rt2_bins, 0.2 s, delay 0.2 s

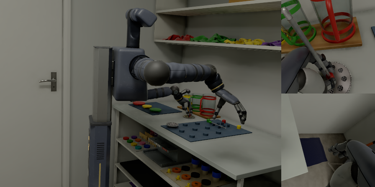R 398 -440 241, 0 0 -100, 87 -50 0, 96, tips 15 -12 123, 21 106 124, 4 106 125, -13 107 122, -28 104 102. L 588 432 25, 20 -27 -94, -79 -61 0, 8, tips 17 -37 123, 23 -59 124, 6 -60 124, -10 -41 57, -22 -41 52. Base. Camera -263 -1557 565, 23 96 -19, 97 -22 5

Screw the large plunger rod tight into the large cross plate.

0 128 128 128 128 128 128 0 128 128 128 128 128 128 128 128 128 128 128 128 128 128 128 128 129 128 127 128 65 255 127 128 128 128 128 128 128 128 128 127 126 127 128 128 128 128 128 128
